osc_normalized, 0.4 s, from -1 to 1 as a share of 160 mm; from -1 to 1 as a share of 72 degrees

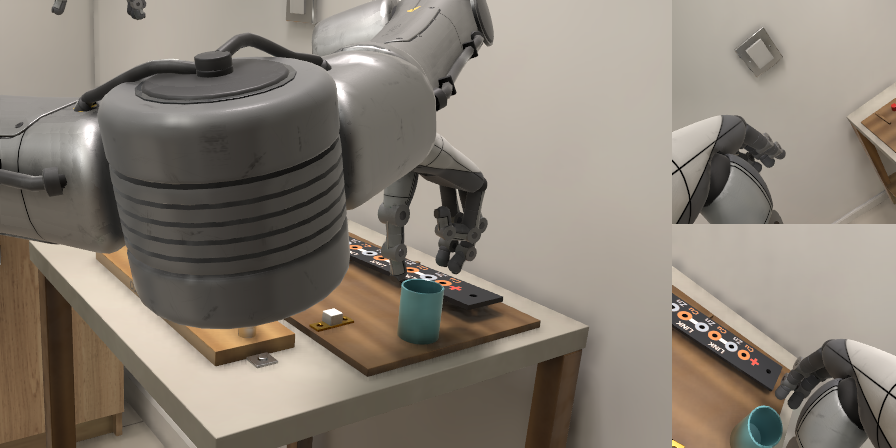R 627 -338 96, 0 0 -100, 100 -1 0, 55, tips 13 15 134, 26 86 136, 6 86 136, -11 43 71. L 539 341 305, 0 0 -100, -100 0 0, 104, tips 9 10 133, 25 -112 135, 6 -113 135, -11 -113 131. Base. Camera 111 -868 343, 58 76 -28, 81 -59 7

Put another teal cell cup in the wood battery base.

[0.036, 0.026, -0.091, 0.000, 0.000, 0.000, -0.06, 0.000, 0.000, 0.000, 0.000, 0.000, 0.000, 0.000, 0.000, 0.000, 0.000, 0.000, 0.000, 0.000, 0.000, 0.000, 0.000, 0.000, 0.000, -1.00, 0.000, 0.000, 0.000, 0.000, 0.000, 0.000, 0.000, 0.000, 0.000, 0.000, 0.000, 0.000, 0.000, 0.000, 0.000]
